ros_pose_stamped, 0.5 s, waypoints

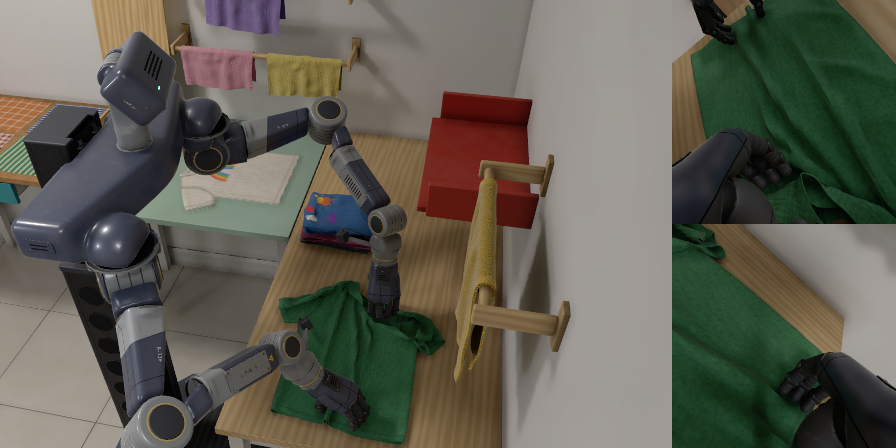R 467 -190 815, 0 0 -100, 100 1 0, 62, tips 16 8 124, 21 84 125, 4 86 125, -12 79 122, -28 81 110. L 506 114 843, -4 36 -93, -8 93 36, 44, tips 15 -17 124, 21 -77 125, 4 -76 125, -12 -77 122, -27 -79 109. Base. Camera 591 -945 1982, -13 75 -64, 99 17 0
right_pose: {position: {x: 0.4666, y: -0.1900, z: 0.8152}, orientation: {x: 0.705, y: 0.710, z: 0.000, w: 0.001}}
right_gripper: {position: 0.0621}
right_thumb: {thumb_x: 0.0156, thumb_y: 0.0078, thumb_z: 0.1239}
right_index: {index_x: 0.0211, index_y: 0.0843, index_z: 0.1249}
right_middle: {middle_x: 0.0041, middle_y: 0.0855, middle_z: 0.1247}
right_ring: {ring_x: -0.0120, ring_y: 0.0786, ring_z: 0.1219}
right_little: {little_x: -0.0277, little_y: 0.0806, little_z: 0.1095}
left_pose: {position: {x: 0.5058, y: 0.1144, z: 0.8425}, orientation: {x: 0.040, y: -0.982, z: -0.184, w: 0.011}}
left_gripper: {position: 0.0442}
left_thumb: {thumb_x: 0.0152, thumb_y: -0.0173, thumb_z: 0.1242}
left_index: {index_x: 0.0208, index_y: -0.0766, index_z: 0.1253}
left_middle: {middle_x: 0.0037, middle_y: -0.0764, middle_z: 0.1254}
left_ring: {ring_x: -0.0123, ring_y: -0.0771, ring_z: 0.1216}
left_little: {little_x: -0.0271, little_y: -0.0789, little_z: 0.1091}
base: {forward: 0.0000, left: 0.0000, turn_left: 0.000}

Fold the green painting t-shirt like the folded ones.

right_pose: {position: {x: 0.4667, y: -0.1903, z: 0.8126}, orientation: {x: 0.705, y: 0.709, z: -0.003, w: 0.000}}
right_gripper: {position: 0.0588}
right_thumb: {thumb_x: 0.0146, thumb_y: 0.0098, thumb_z: 0.1239}
right_index: {index_x: 0.0211, index_y: 0.0832, index_z: 0.1259}
right_middle: {middle_x: 0.0041, middle_y: 0.0835, middle_z: 0.1257}
right_ring: {ring_x: -0.0121, ring_y: 0.0792, ring_z: 0.1219}
right_little: {little_x: -0.0277, little_y: 0.0805, little_z: 0.1095}
left_pose: {position: {x: 0.5045, y: 0.1311, z: 0.8277}, orientation: {x: 0.040, y: -0.982, z: -0.184, w: 0.010}}
left_gripper: {position: 0.0444}
left_thumb: {thumb_x: 0.0151, thumb_y: -0.0175, thumb_z: 0.1242}
left_index: {index_x: 0.0211, index_y: -0.0769, index_z: 0.1256}
left_middle: {middle_x: 0.0036, middle_y: -0.0770, middle_z: 0.1249}
left_ring: {ring_x: -0.0122, ring_y: -0.0773, ring_z: 0.1215}
left_little: {little_x: -0.0271, little_y: -0.0782, little_z: 0.1094}
